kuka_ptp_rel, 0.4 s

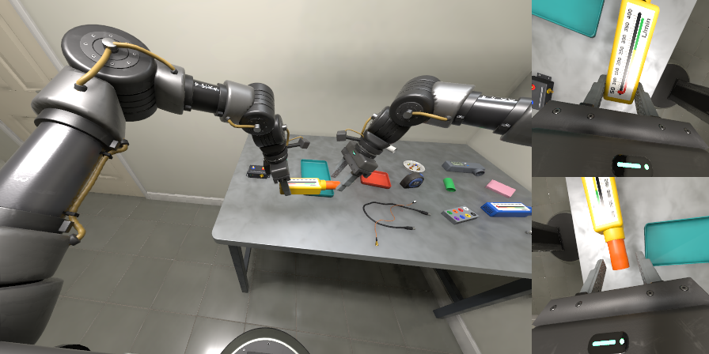R joints 109 34 -108 91 -64 29 -123, 571 -196 162, -4 38 -93, 100 9 -1, 54. L joints 115 3 -118 89 -45 24 -82, 550 -30 145, 3 -29 -96, -100 -9 0, 48. Torso joints 660. Base. Camera 134 6 562, 74 6 -68, 8 -100 0

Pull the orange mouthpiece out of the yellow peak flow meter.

R: PTP_REL {A1 -1.82, A2 -0.68, A3 0.16, A4 0.76, A5 1.71, A6 -2.17, A7 1.20}
L: PTP_REL {A1 -0.03, A2 0.09, A3 -0.02, A4 0.03, A5 0.04, A6 -0.02, A7 -0.06}
L: GRIP(37.8)
